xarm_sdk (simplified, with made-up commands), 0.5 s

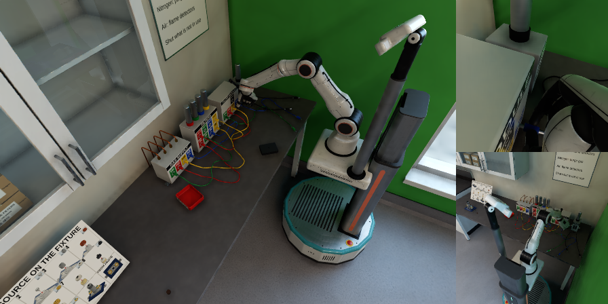R 770 -108 875, 38 18 -91, -4 -98 -21, 0, tips 23 52 154, 26 80 156, 9 64 89, -14 61 79, -32 60 71. Base. Camera -7 1182 2049, 39 -55 -73, -86 -51 -7
arm.set_servo_cartesian([770.4, -107.7, 875.3, -167.1, -21.3, -7.2])
arm.set_gripper_position(0)
arm.move_thumb(23.0, 52.0, 154.0)
arm.move_index(26.1, 79.6, 156.3)
arm.move_middle(9.0, 64.5, 88.7)
arm.move_ring(-14.3, 61.2, 79.1)
arm.move_little(-31.7, 59.8, 71.5)
base.move(0.0, 0.0, 0.0)

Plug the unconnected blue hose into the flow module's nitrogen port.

arm.set_servo_cartesian([777.2, -106.8, 875.6, -167.1, -21.3, -7.1])
arm.move_thumb(30.9, 85.2, 133.1)
arm.move_index(33.3, 48.5, 134.2)
arm.move_middle(9.1, 64.5, 88.2)
arm.move_ring(-14.5, 61.1, 78.9)
arm.move_little(-30.7, 59.8, 72.5)
base.move(0.2, 0.0, 0.0)
